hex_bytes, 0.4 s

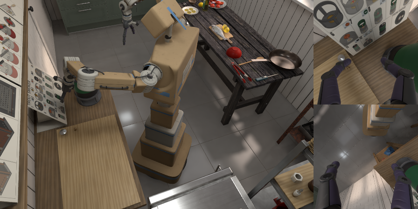R -183 911 1381, 0 100 0, -39 0 -92, 126, tips 0 -74 146, 0 74 147. L -550 1038 928, -38 92 8, 21 0 98, 74, tips 0 46 146, 0 -45 147. Base. Camera 2148, 1 77 64, 100 -2 0

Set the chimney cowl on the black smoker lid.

8008008008008008000008008008008008008006C14C9B288908676A3695800800800800800800800800800
